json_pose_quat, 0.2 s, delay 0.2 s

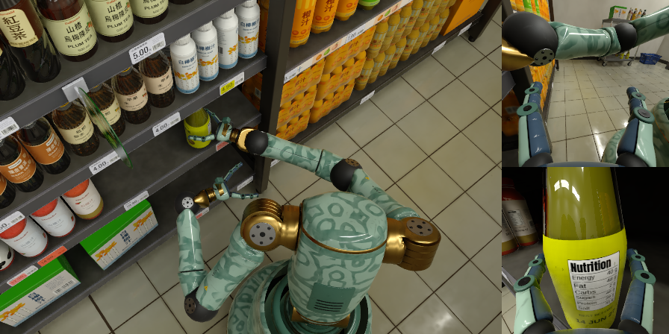R 418 377 662, 19 98 2, 98 -19 -1, 83, tips 0 -46 97, 0 47 97. L 286 223 626, 54 -84 -4, -84 -54 1, 83, tips 0 49 96, 0 -50 97. Camera -265 187 1845, 44 2 -90, 12 -99 3
{"right": {"position": [0.418, 0.377, 0.662], "rotation": [0.457, -0.543, -0.441, -0.549], "gripper": 0.083, "thumb": [0.000, -0.046, 0.097], "index": [0.000, 0.047, 0.097]}, "left": {"position": [0.286, 0.223, 0.626], "rotation": [0.336, 0.633, -0.345, 0.606], "gripper": 0.083, "thumb": [0.000, 0.049, 0.096], "index": [0.000, -0.050, 0.097]}}

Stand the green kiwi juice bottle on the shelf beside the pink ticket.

{"right": {"position": [0.418, 0.375, 0.662], "thumb": [0.000, -0.050, 0.096], "index": [0.000, 0.050, 0.097]}, "left": {"thumb": [0.000, 0.050, 0.096]}}
